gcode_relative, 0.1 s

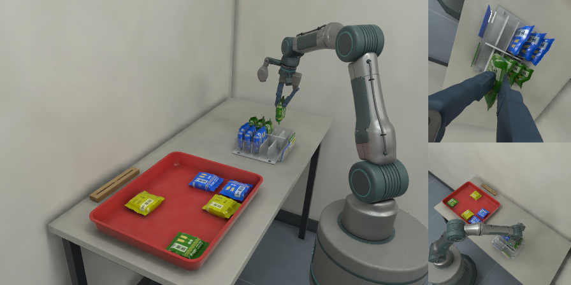R 503 -350 193, 13 1 -99, 96 23 13, 11. Base. Camera -46 1041 770, 47 -75 -46, -84 -54 2

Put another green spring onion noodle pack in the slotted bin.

G91 G1 X1.3 Y-0.7 Z-0.8 A0.4 B-0.1 C-1.7 S10.2
